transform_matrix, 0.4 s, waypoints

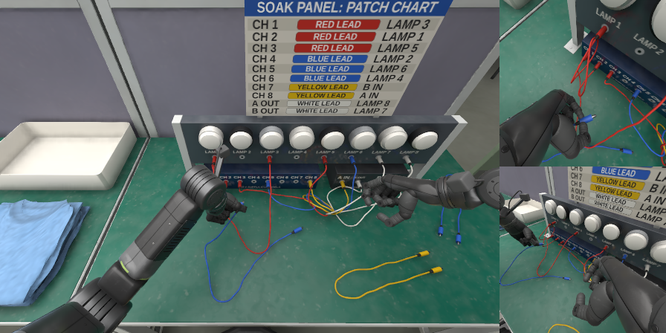R 351 -278 1028, -20 46 -86, 95 31 -6, 12, tips 17 28 107, 17 67 108, 6 43 74, -10 40 66, -22 39 60. L 425 25 916, 6 -69 -73, -41 -68 61, 0, tips 18 -36 106, 19 -56 107, 7 -45 63, -10 -43 56, -22 -42 51. Base. Head 0 47. Camera 70 -2 1484, 68 0 -73, 0 -100 0
right matrix: -0.237 0.950 -0.201 0.351 0.833 0.305 0.461 -0.278 0.499 -0.059 -0.864 1.028; gripper: 0.012; thumb: 0.017 0.028 0.107; index: 0.017 0.067 0.108; middle: 0.006 0.043 0.074; ring: -0.010 0.040 0.066; little: -0.022 0.039 0.060
left matrix: 0.910 -0.411 0.060 0.425 -0.262 -0.679 -0.686 0.025 0.322 0.608 -0.725 0.916; gripper: 0.000; thumb: 0.018 -0.036 0.106; index: 0.019 -0.056 0.107; middle: 0.007 -0.045 0.063; ring: -0.010 -0.043 0.056; little: -0.022 -0.042 0.051
base: 0.000 0.000 0.000
head: 0.001 0.821

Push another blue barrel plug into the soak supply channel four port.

right matrix: -0.237 0.950 -0.201 0.351 0.833 0.306 0.461 -0.278 0.499 -0.058 -0.864 1.028; middle: 0.006 0.044 0.074; little: -0.021 0.039 0.059
left matrix: 0.958 -0.112 0.265 0.474 0.152 -0.585 -0.797 -0.008 0.244 0.804 -0.543 0.887; thumb: 0.021 -0.054 0.094; index: 0.023 -0.038 0.096; middle: 0.007 -0.044 0.063
